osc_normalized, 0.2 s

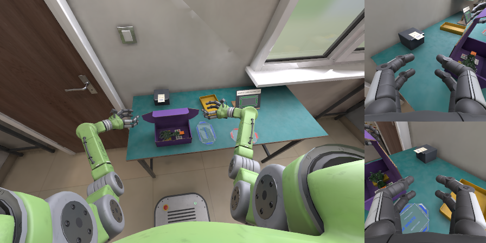R 625 -230 149, 59 70 -41, 77 -64 1, 44, tips 18 -30 147, 18 30 146, -18 30 146, -18 -30 147. L 624 230 148, 59 -69 -42, -77 -64 -1, 44, tips 18 30 147, 18 -30 147, -18 -30 147, -18 30 146. Base. Camera 103 -9 803, 56 -7 -83, -12 -99 0

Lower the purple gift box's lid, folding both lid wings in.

[0.069, 0.076, 0.006, 0.004, -0.039, 0.000, 0.30, 0.000, 0.000, 0.000, 0.000, 0.000, 0.000, 0.000, 0.000, 0.000, 0.000, 0.000, 0.000, 0.060, -0.090, 0.002, -0.007, -0.052, 0.013, 0.30, 0.000, 0.000, 0.000, 0.000, 0.000, 0.000, 0.000, 0.000, 0.000, 0.000, 0.000, 0.000, 0.000, 0.000, 0.000]
